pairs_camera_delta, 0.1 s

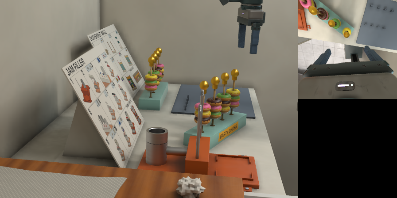R 316 -168 1443, -3 96 27, -12 -27 95, 110. Base. Camera 485, 2 -96 -27

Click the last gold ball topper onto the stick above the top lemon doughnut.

done
